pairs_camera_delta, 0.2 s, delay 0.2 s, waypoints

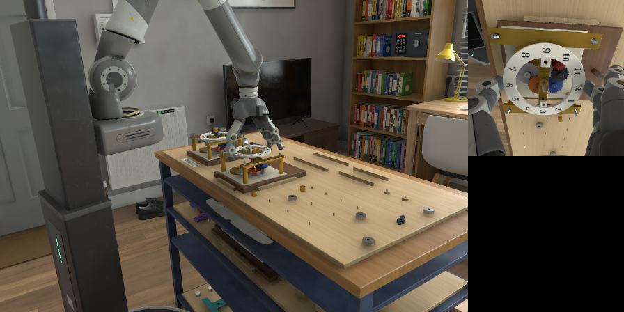R 59 -25 1224, 7 95 31, 85 -22 47, 126, tips 0 -79 176, 30 103 173, 0 71 178, -30 99 175. Base. Camera 461, -5 -95 -30

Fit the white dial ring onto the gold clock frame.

position x=+0 y=+8 z=+2 rotation rx=-0.3 ry=+0.0 rz=+0.2 grip=-14 thumb thumb_x=+0 thumb_y=+17 thumb_z=+3 index index_x=+0 index_y=+4 index_z=-3 middle middle_x=+0 middle_y=-25 middle_z=+1 ring ring_x=+0 ring_y=+0 ring_z=+0 | base forward=+0 left=+0 turn_left=+0.0
